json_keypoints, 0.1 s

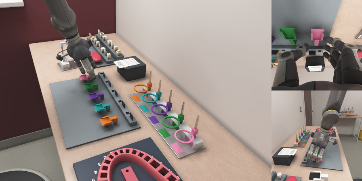R 412 407 924, 26 22 -94, -54 84 5, 49, tips 0 -37 176, 30 35 178, 0 36 178, -30 35 178. Base. Camera 722 -516 1463, -8 83 -56, 99 12 4
{"arm": {"points": [380.7, 380.8, 1037.2, 430.8, 378.1, 922.7, 393.4, 436.4, 926.0], "thumb": [0.0, -37.2, 175.9], "index": [30.3, 35.3, 178.1], "middle": [0.0, 35.5, 178.4], "ring": [-30.3, 35.3, 178.1]}, "base": [0.0, 0.0, 0.000]}

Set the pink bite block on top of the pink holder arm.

{"arm": {"points": [380.6, 381.0, 1020.9, 430.8, 378.3, 906.5, 393.5, 436.7, 909.8], "thumb": [0.0, -37.3, 175.8], "index": [30.3, 35.0, 178.6], "middle": [0.0, 35.6, 178.4], "ring": [-30.3, 35.4, 178.0]}, "base": [0.1, 0.0, 0.000]}
